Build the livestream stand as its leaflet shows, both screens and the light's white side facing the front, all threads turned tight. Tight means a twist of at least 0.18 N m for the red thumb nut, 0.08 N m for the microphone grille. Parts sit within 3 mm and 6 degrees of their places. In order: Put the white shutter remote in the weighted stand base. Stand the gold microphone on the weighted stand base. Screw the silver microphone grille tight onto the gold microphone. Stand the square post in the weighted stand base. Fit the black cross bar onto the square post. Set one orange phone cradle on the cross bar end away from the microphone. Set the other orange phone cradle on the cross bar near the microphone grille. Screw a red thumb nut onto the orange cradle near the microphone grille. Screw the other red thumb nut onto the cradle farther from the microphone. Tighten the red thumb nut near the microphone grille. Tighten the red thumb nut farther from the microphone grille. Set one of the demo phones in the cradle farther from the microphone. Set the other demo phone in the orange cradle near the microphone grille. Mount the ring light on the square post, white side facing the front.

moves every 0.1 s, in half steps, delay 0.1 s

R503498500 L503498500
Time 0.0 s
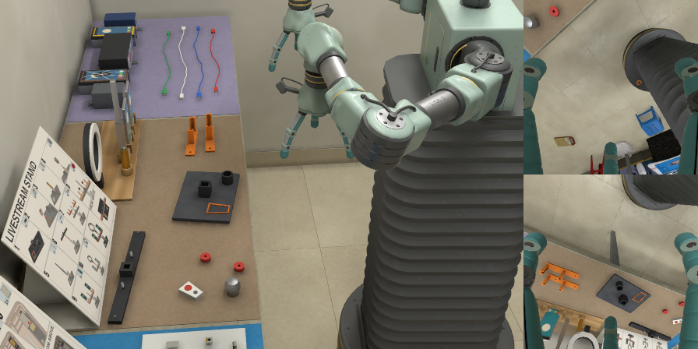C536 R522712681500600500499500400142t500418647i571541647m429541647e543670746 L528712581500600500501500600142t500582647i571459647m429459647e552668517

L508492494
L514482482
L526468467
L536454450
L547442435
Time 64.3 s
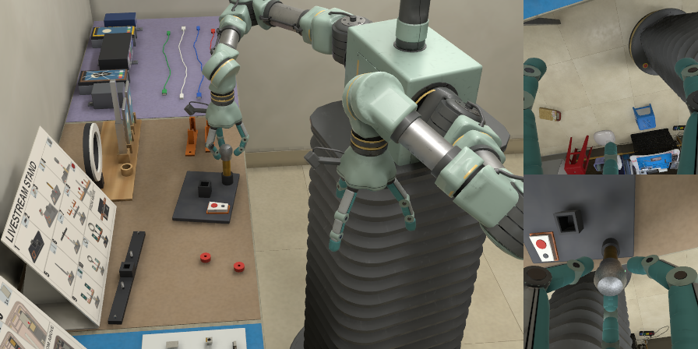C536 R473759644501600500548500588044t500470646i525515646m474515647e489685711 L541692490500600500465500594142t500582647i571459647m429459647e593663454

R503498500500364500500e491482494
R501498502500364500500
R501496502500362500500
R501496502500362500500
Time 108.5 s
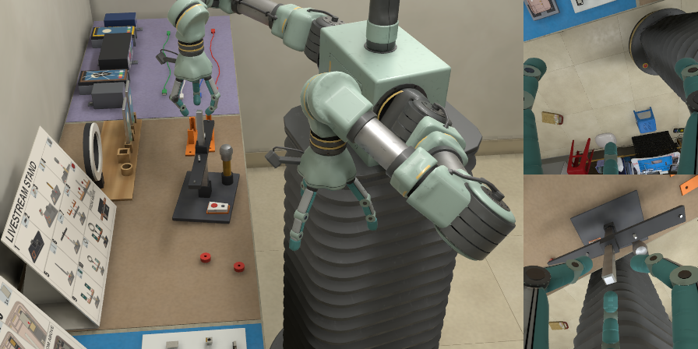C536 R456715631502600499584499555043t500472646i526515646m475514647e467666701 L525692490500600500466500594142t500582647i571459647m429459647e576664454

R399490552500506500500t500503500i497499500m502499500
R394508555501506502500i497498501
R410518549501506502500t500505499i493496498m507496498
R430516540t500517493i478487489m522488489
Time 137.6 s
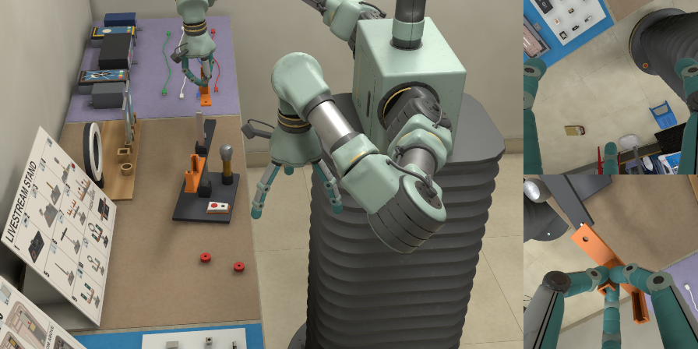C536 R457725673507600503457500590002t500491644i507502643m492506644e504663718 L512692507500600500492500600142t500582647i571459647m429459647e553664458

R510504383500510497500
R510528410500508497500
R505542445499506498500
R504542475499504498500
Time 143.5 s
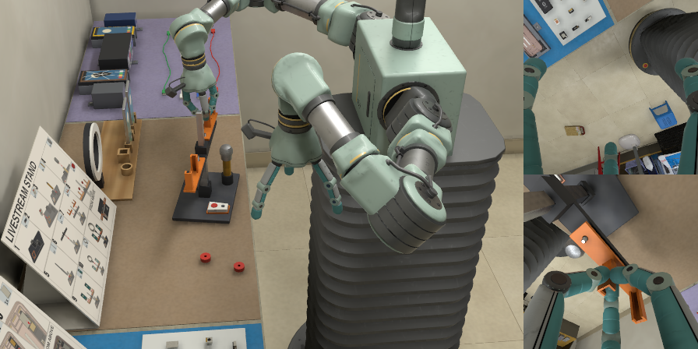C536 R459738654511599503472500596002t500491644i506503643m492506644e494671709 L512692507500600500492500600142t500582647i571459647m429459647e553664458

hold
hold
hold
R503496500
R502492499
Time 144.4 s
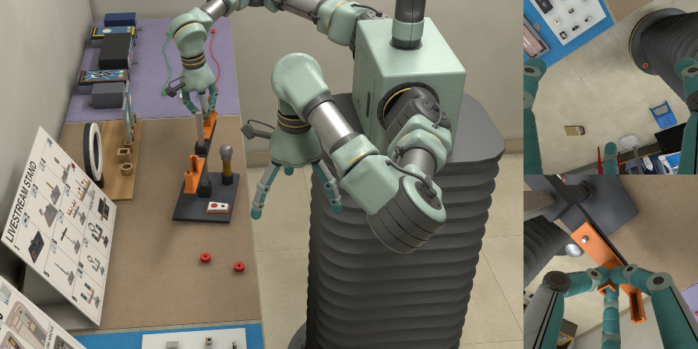C536 R459737654511599503471500596002t500491644i506503643m492506644e494670709 L512692507500600500492500600142t500582647i571459647m429459647e553664458

hold
R501496502
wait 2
R502498499503498500500
R502500499506498501500
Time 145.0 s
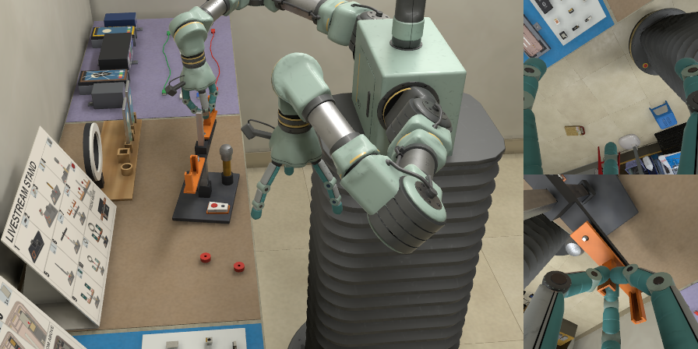C536 R459736654511599503471500596002t500491644i506503643m492506644e494670708 L512692507500600500492500600142t500582647i571459647m429459647e553664458

R502502499
R503504500
R502502503501498502500
R502502503501496502500
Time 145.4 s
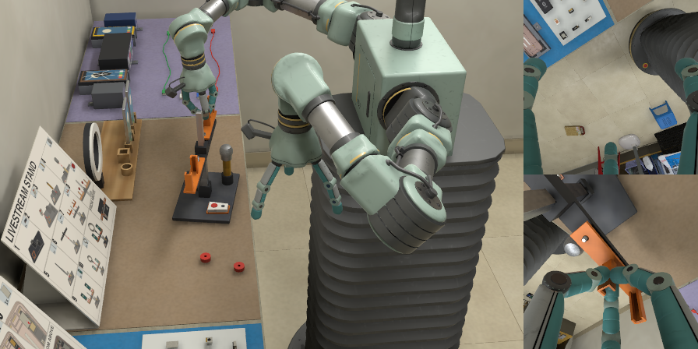C536 R459737653511599506470497595002t500491644i506503643m492506644e494670707 L512692507500600500492500600142t500582647i571459647m429459647e553664458

R500500503500494500500
R500500500500494500500
R500498497500498500500
R505498497500506500500
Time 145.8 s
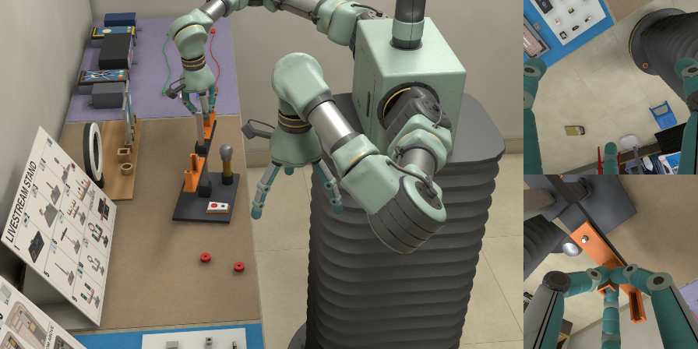C536 R459737654510599506467497594002t500491644i506503643m492506644e494669707 L512692507500600500492500600142t500582647i571459647m429459647e553664458

R506498498500512500500t499525482i475490482m532475464
R507500500500512500500
R505500504500506500500
R502502503500498500500
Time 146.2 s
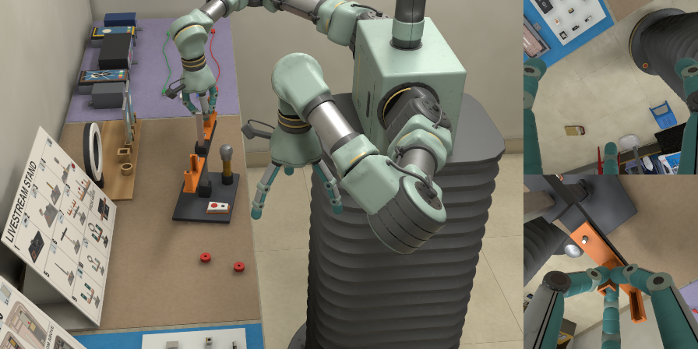C536 R460737653511599506472497596002t500491644i506503643m492506644e494670707 L512692507500600500492500600142t500582647i571459647m429459647e553664458

R500502503
R501504502500496500500
hold
hold
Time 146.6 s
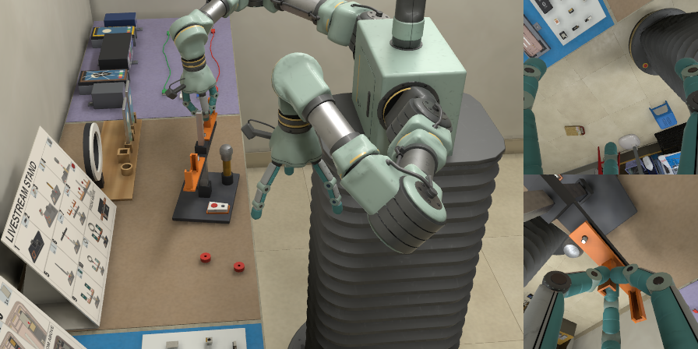C536 R459738653511599506471497596002t500491644i506503643m492506644e494670708 L512692507500600500492500600142t500582647i571459647m429459647e553664458

hold
R500496500
R500492500
R502488499
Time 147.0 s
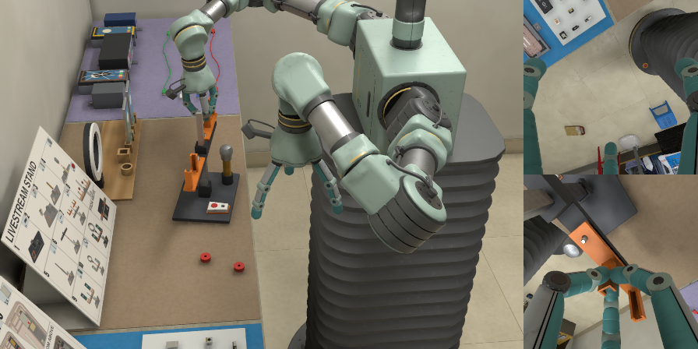C536 R459738653511599506470498595002t500491644i506503643m492506644e494670707 L512692507500600500492500600142t500582647i571459647m429459647e553664458

R503488500
R503490500
hold
hold
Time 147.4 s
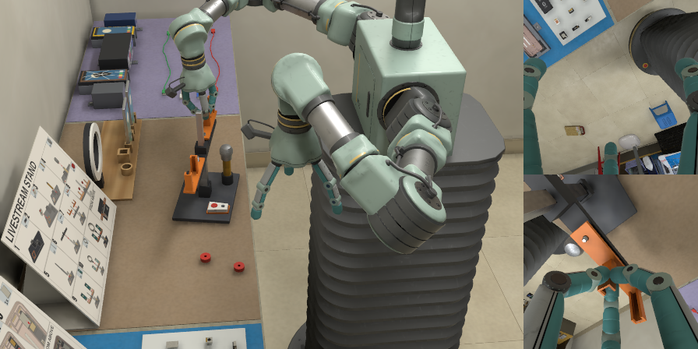C536 R459736653511599506470497595002t500491644i506503643m492506644e494669707 L512692507500600500492500600142t500582647i571459647m429459647e553664458

hold
R504496502501498502500
R504498502
R504500502t499525482i476490483m532475463
R502502503
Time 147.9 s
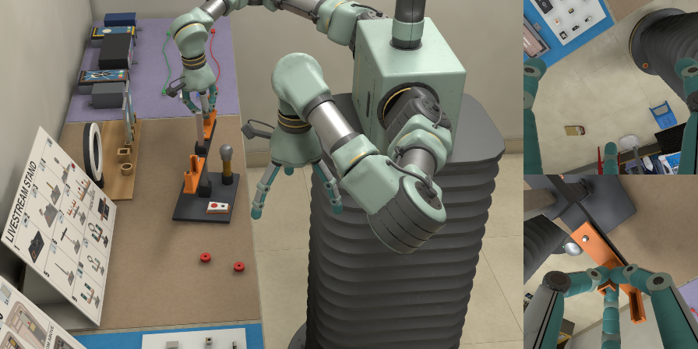C536 R459736653510599507470497595002t500491644i506503643m492506644e494669707 L512692507500600500492500600142t500582647i571459647m429459647e553664458

R502502503500496500500
R501502504500494500500
R500500503500492500500
R500500500500492500500
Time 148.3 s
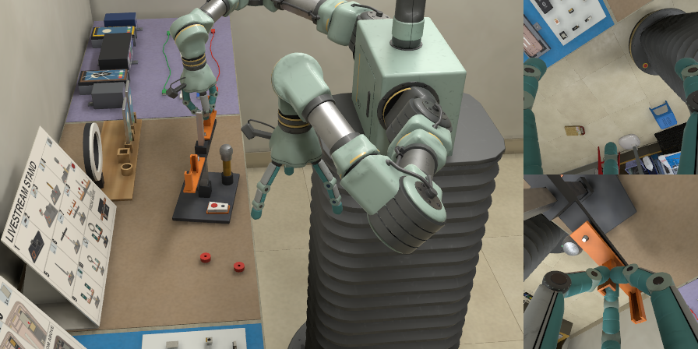C536 R459737654510599507467497594002t500491644i506503643m492506644e494669707 L512692507500600500492500600142t500582647i571459647m429459647e553664458

R500498497500500500500
R505498497500508500500
R508498497500516500500
R510500500500516500500
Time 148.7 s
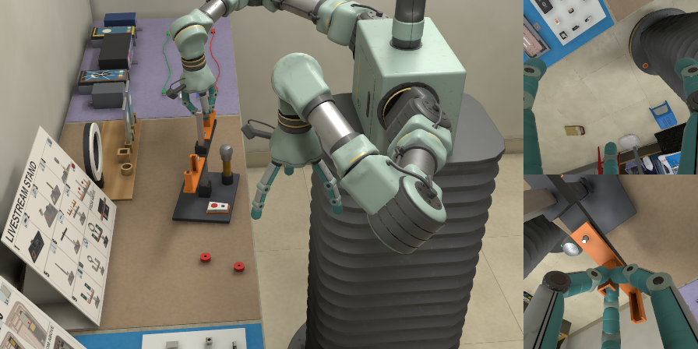C536 R459737653510599507469497595002t500491644i506503643m492506644e493669707 L512692507500600500492500600142t500582647i571459647m429459647e553664458

R507500503500508500500
R502500506500498500500
R500500503500494500500
R500502503500494500500
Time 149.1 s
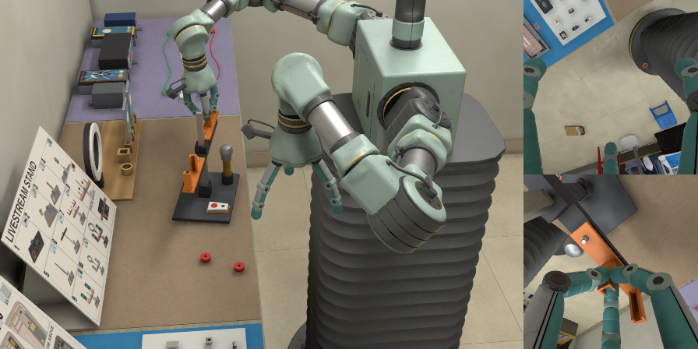C536 R460738654510599507471497596002t500491644i506503643m492506644e494670708 L512692507500600500492500600142t500582647i571459647m429459647e553664458

hold
hold
hold
hold
Rt499514492i487495492m519486484
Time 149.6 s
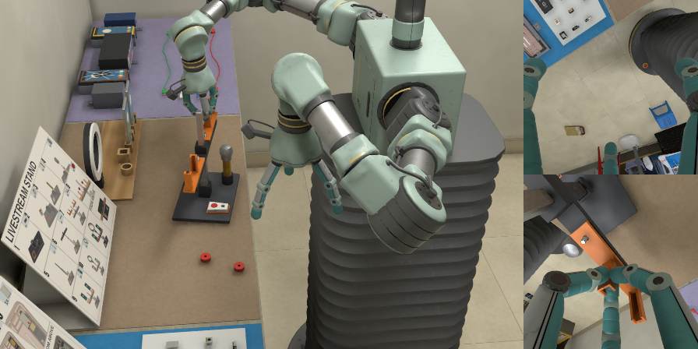C536 R460738654510599507470497595002t500491644i506503643m492506644e494670707 L512692507500600500492500600142t500582647i571459647m429459647e553664458

Rt500501500i499500500m501500500
Rt500499500i501501500m499500500
Rt500498500i502501500m498500500
Rt500497499i503502499m498500499
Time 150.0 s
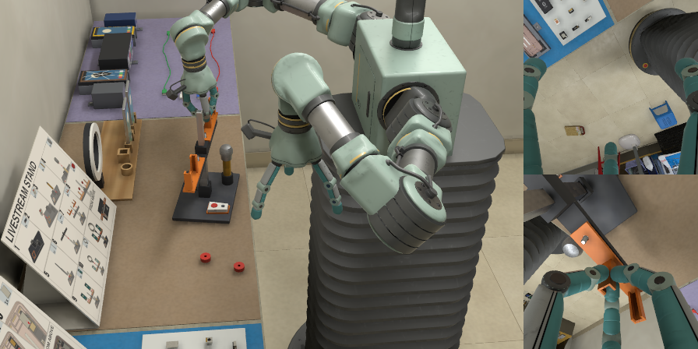C536 R460738654510599507470497595007t500488645i508504644m489508646e494670707 L512692507500600500492500600142t500582647i571459647m429459647e553664458

Rt500491500i509505501m492503500
Rt500486501i512507502m488506501
Rt500489502i511506503
Ri507504502m494503501
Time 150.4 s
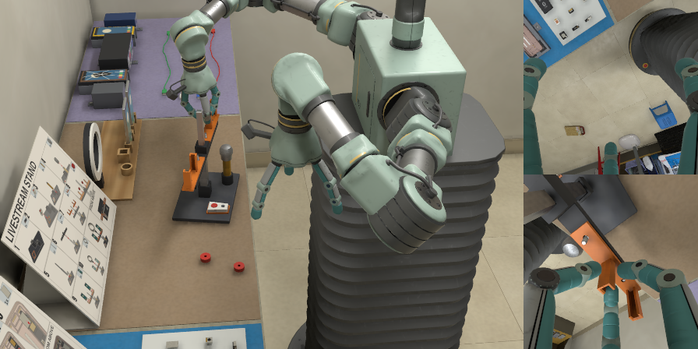C536 R460738654510599507470497595031t500475646i519510645m480512646e494670707 L512692507500600500492500600142t500582647i571459647m429459647e553664458

hold
hold
Ri501501500
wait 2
R501482502
R503466500
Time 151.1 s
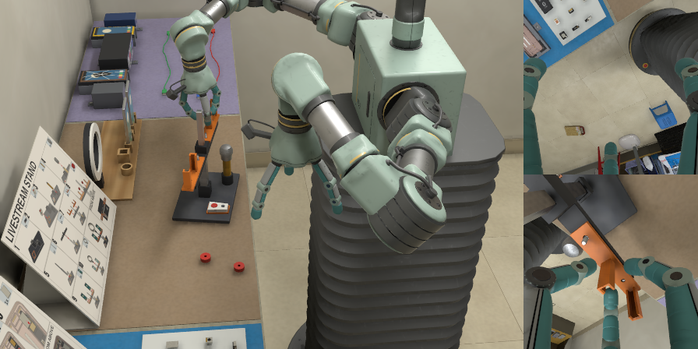C536 R460738654510599507470497595036t500474647i522513646m478513646e494670707 L512692507500600500492500600142t500582647i571459647m429459647e553664458

R503448500501502502500
R508440494501506502500
R523438477501514502500
R542438456504524502500
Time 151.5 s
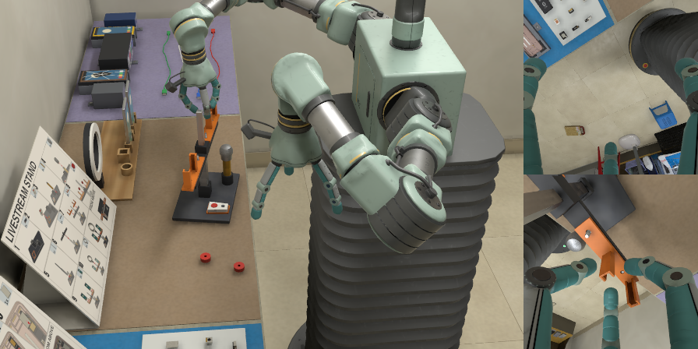C536 R460730653510599507472496596036t500474647i522513646m478513646e494665707 L512692507500600500492500600142t500582647i571459647m429459647e553664458

R563448430505534504500
R578458413507542503500
R587472402507546503500
R590480395507546503500
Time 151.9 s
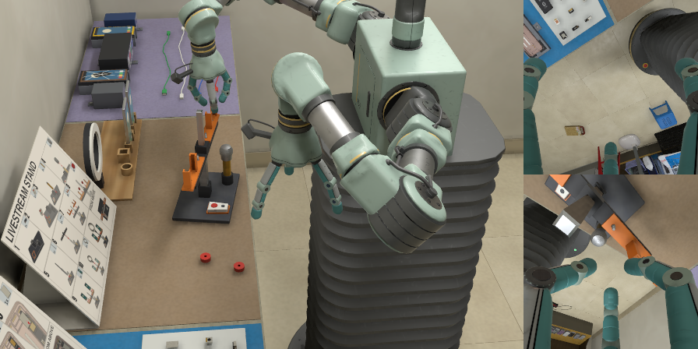C536 R470722642509599508490493599036t500474647i522513646m478513646e491662701 L512692507500600500492500600142t500582647i571459647m429459647e553664458

R586492390507546503500
R577502384505546504500
R559518380505546504500
R541534378505548504500
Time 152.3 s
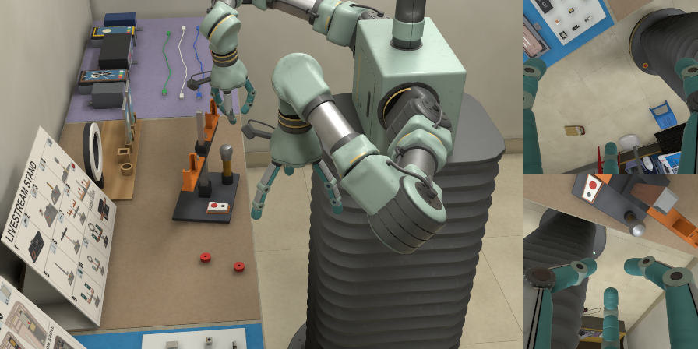C536 R483721623509599510516489598036t500474647i522513646m478513646e483663685 L512692507500600500492500600142t500582647i571459647m429459647e553664458

R516550378505548504500
R496562383506548505500
R474572391506546505500
R461580400506546505500
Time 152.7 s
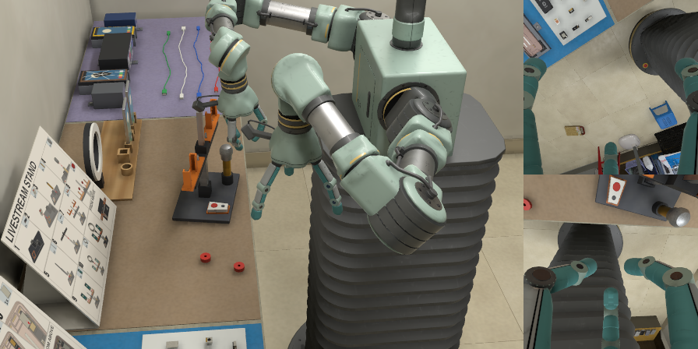C536 R485730603510599511542486590036t500474647i522513646m478513646e476671665 L512692506500600500492500600142t500582647i571459647m429459647e553663458

R450584405505546507500
R444586410505546507500
R439586414506546508500
R437588417506546508500
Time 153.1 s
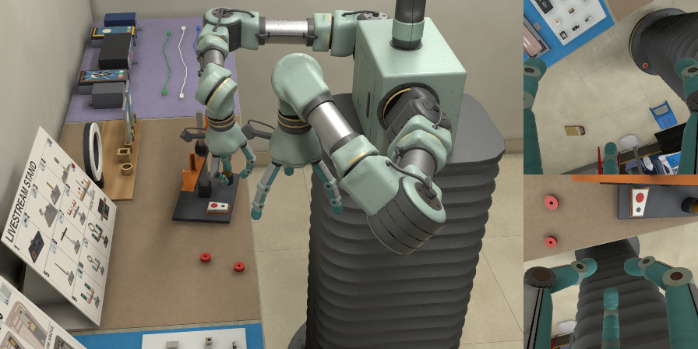C536 R477744587510599512564484575036t500474647i522513646m478513646e475681648 L512692507500600500492500600142t500582647i571459647m429459647e552663458

R438590419506546508500
R441594424506544508500
R449596435506542508500
R460596450505538507500
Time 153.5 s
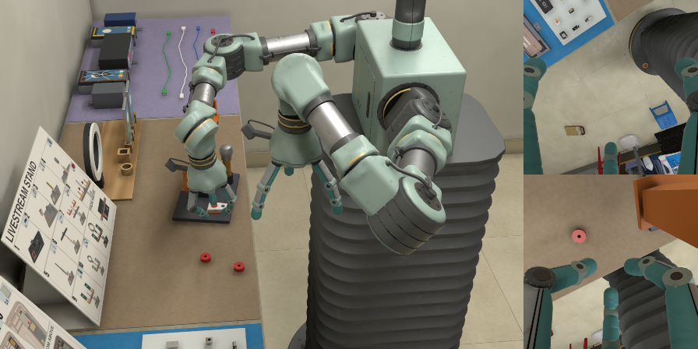C536 R467759573510599514582484555036t500474647i522513646m478513646e478691632 L512692506500600500492500600142t500582647i571459647m429459647e552663458

R474586470503530505500
R488570486501522504500
R496544498501512504500
R501522502
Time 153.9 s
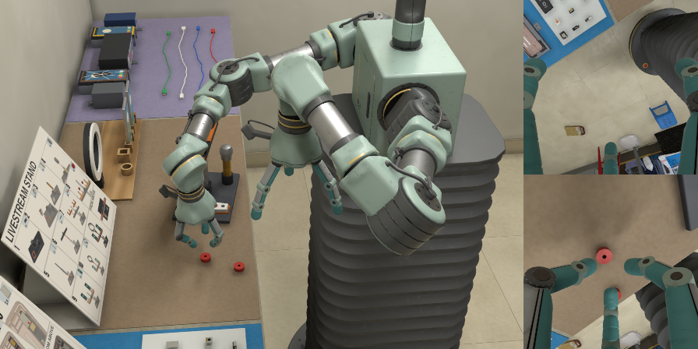C536 R463773568510598514590485541036t500474647i522513646m478513646e481700625 L512692506500600500492500600142t500582647i571459647m429459647e552663458

hold
hold
hold
R503508500
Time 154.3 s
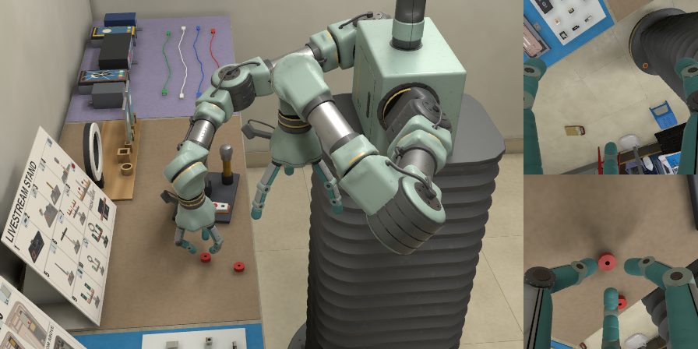C536 R463775568510599514591485539036t500474647i522513646m478513646e481701624 L512692507500600500492500600142t500582647i571459647m429459647e552663458

R504522502
R504536502
R504542502
R504540502
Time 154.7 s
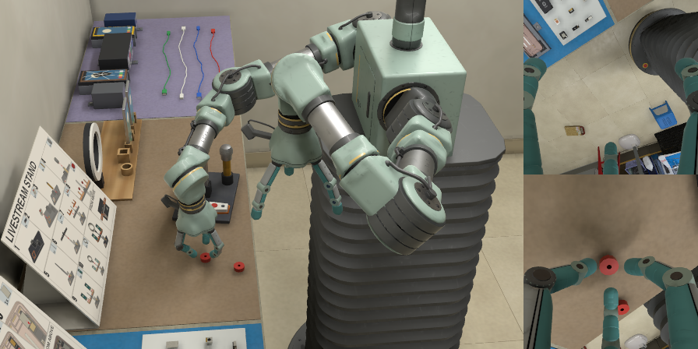C536 R463780568510598514591485539036t500474647i522513646m478513646e483704623 L512692507500600500492500600142t500582647i571459647m429459647e552663458

R502532503
R502520503
hold
hold
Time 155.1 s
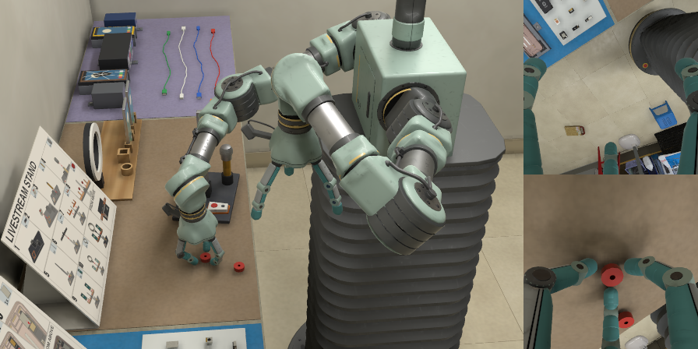C536 R463784568509599514591486539036t500475646i522513646m478513646e484707622 L512692506500600500492500600142t500582647i571459647m429459647e552663458

hold
Rt500503500i497498500m503498500
Ri496498500m504498500
Rt500503500m504498500
Rt500504500i496498500m504498500
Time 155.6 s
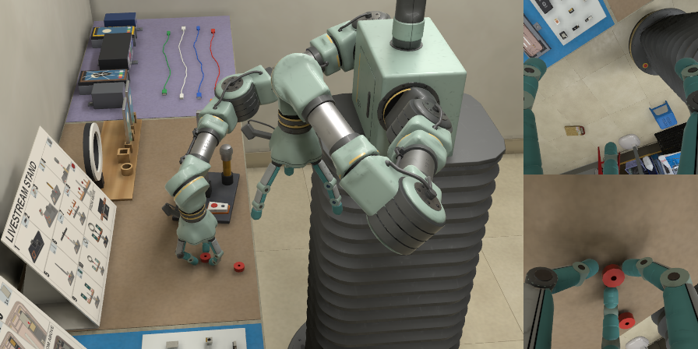C536 R462784567509599514591486540030t500476646i519511646m481511646e484707622 L512692506500600500492500600142t500582647i571459647m429459647e552663458

Ri496498500m504498500
Rt500504500m503498500
Rt500504500i501500500m499500500
Rt500501499i496498498m504498498
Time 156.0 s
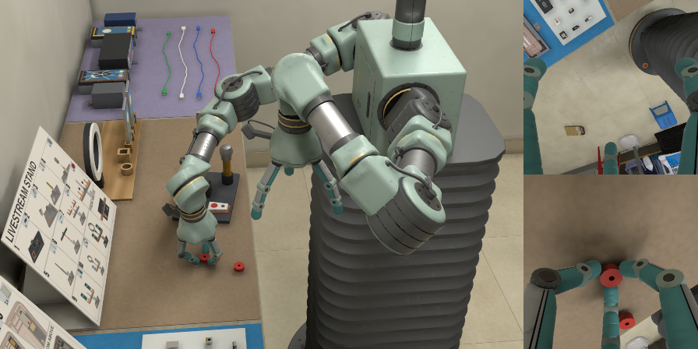C536 R463785568509599514591486540024t500480646i517510647m483510647e484707622 L512692507500600500492500600142t500582647i571459647m429459647e552663458

Rt500511495i484491491m516490491
Rt500521488i471484480m529483480
Rt500528482i465480471m535480471
Rt500528482
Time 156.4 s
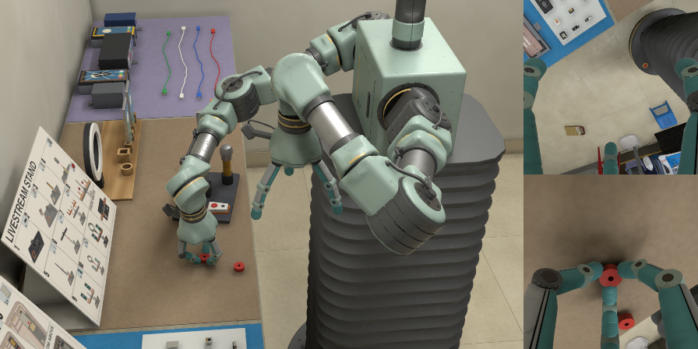C536 R463785568509599514591486539018t500482645i515508645m485506645e484707622 L512692506500600500492500600142t500582647i571459647m429459647e552663458

Rt500527483m535483472
hold
Rt500526484
hold
hold
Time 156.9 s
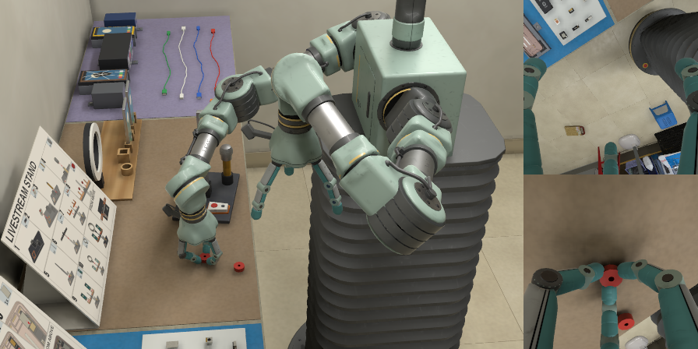C536 R463785568510599514591485539018t500483644i515509645m485506645e484707622 L512692507500600500492500600142t500582647i571459647m429459647e552663458

R502480503
R504464502500502500500
R502440503498510501500i466479471m535484472
R502422503498516501500
R502396503500526503500
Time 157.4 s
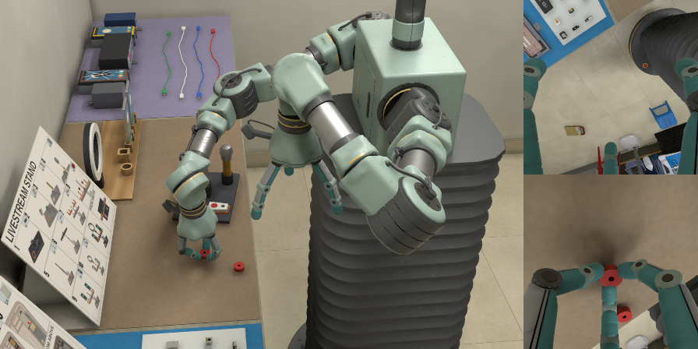C536 R463779568510599514592486537018t500483644i515508645m485507645e482702625 L512692506500600500492500600142t500582647i571459647m429459647e552663458

R502376503500530503500
R502362503498536504500e482430520
R502356503497538502500
R503354508497538502500
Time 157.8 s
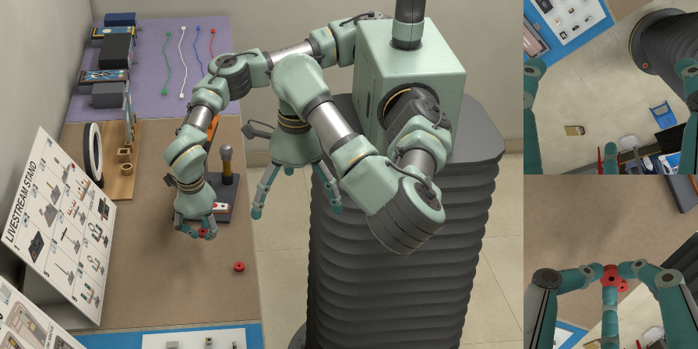C536 R463760568510599511597488521018t500483644i515508645m486507645e478691629 L512692506500600500492500600142t500582647i571459647m429459647e552663458

R503354515498538501500
R504358529498538501500m535484472
R501362546498538501500
R500374569498540501500
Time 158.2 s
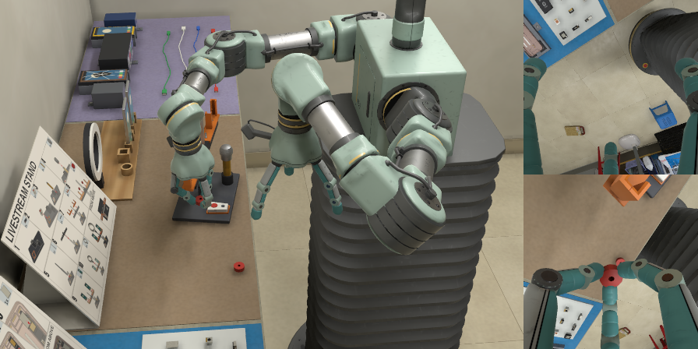C536 R463736570511599508599489499018t500483644i515508645m486507645e477677635 L512692506500600500492500600142t500582647i571459647m429459647e552663458

R499384589498540501500
R499400606500540500500
R498412619500538500500
R499422626499538498500
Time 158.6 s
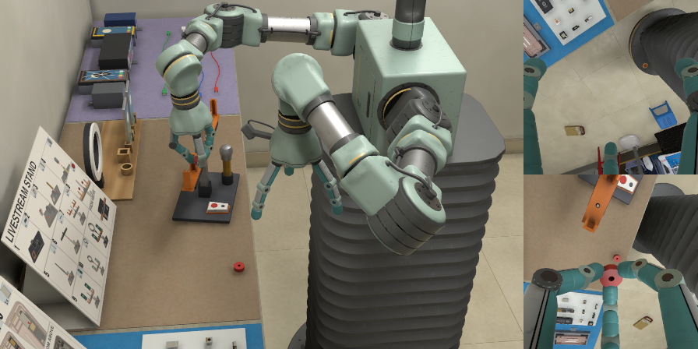C536 R462718584511599504597490477018t500483644i515508645m486507645e476667651 L512692507500600500492500600142t500582647i571459647m429459647e552663458

R499428630499538498500e514476620
R499434630499538498500e521478620
R499438633500538500500
R498444636499538498500
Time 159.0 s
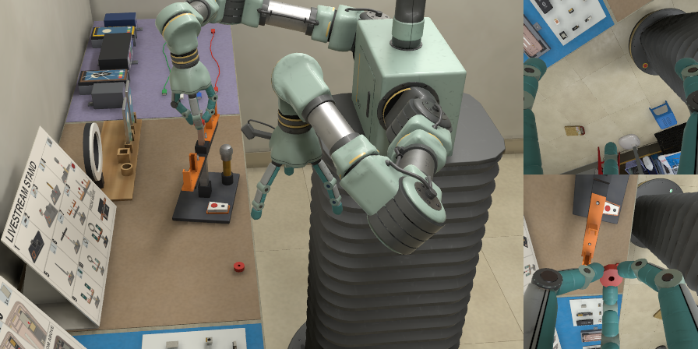C536 R461707605512599501590489457018t500483644i516508645m486507645e479663672 L512692507500600500492500600142t500582647i571459647m429459647e553664458

R498454639499538498500
R498478639499538498500
R498506636500538497500m535485472
R499548616500540497500
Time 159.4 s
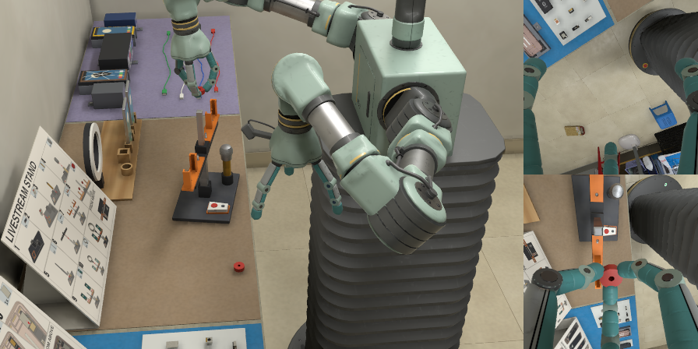C536 R460700627512599497578489438018t500483644i516508645m486507645e486661691 L512692507500600500492500600142t500582647i571459647m429459647e553664458

R500588590500540497500
R500618559500538497500
R501632536500538497500
R503632518499536496500
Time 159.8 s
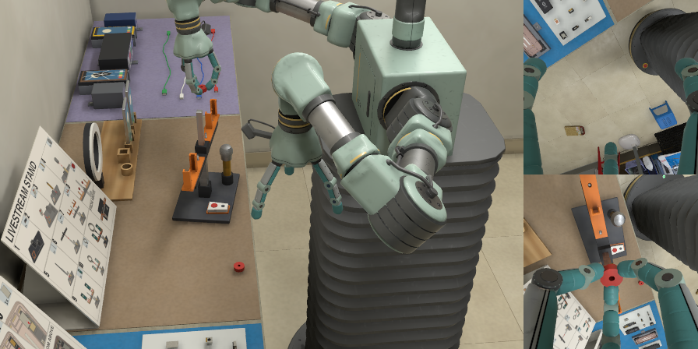C536 R460715641513599494562487423018t500483644i516507645m487508645e490674703 L512692507500600500492500600142t500582647i571459647m429459647e553664458

R503624508500534497500e508598514
R502604503499526498500e506586505
R503580500499518498500e506568501
R503548500i463481470m533483473e503536500
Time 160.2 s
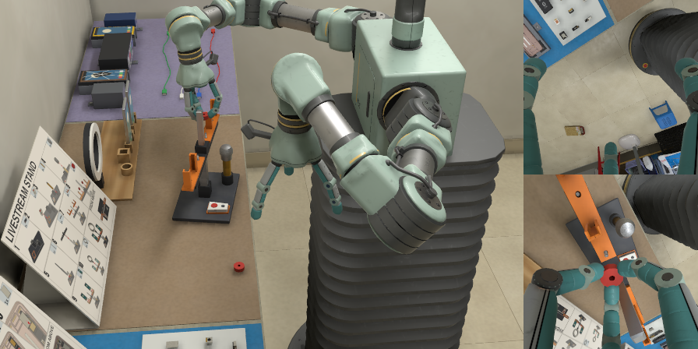C536 R460735642514599492547486413018t500483644i517507645m487509645e491688705 L512692507500600500492500600142t500582647i571459647m429459647e553663458

R503524500500506500500e500520497
Re499506498
hold
hold
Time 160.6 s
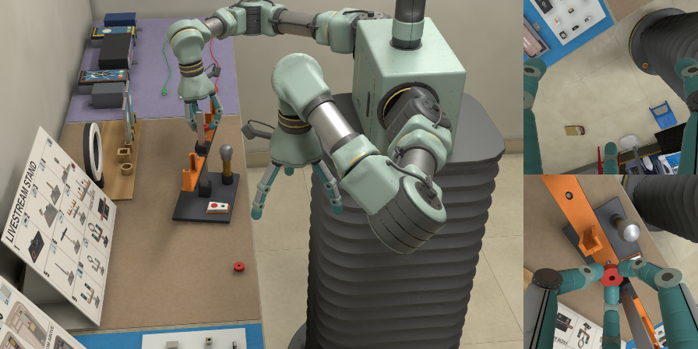C536 R460739642514599491544486411018t500483644i517507646m487509645e492691705 L512692507500600500492500600142t500582647i571459647m429459647e553664458

hold
R502498503i462482469m533482473
R502500503
R504504502
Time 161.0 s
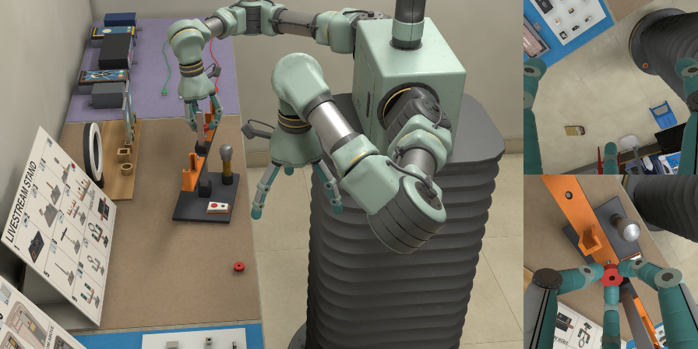C536 R460739642514599491544486411018t500483644i516508645m487508645e492691705 L512692507500600500492500600142t500582647i571459647m429459647e553664458

R504508502
R503512500
R503514500
R503516500
